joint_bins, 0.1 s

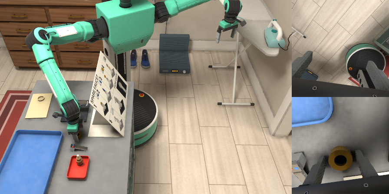R joints -48 125 12 88 -59 52 -54, 570 -547 16, 0 1 -100, -87 49 1, 60. L joints 144 70 -127 104 108 -100 30, 510 469 266, 0 0 -100, 0 -100 0, 110. Torso joints 618. Base. Camera 1519 -688 1187, -61 36 -70, 50 87 1

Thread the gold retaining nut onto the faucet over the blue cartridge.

129 127 127 129 127 126 129 46 128 128 128 128 128 128 128 255 128 128 128 128
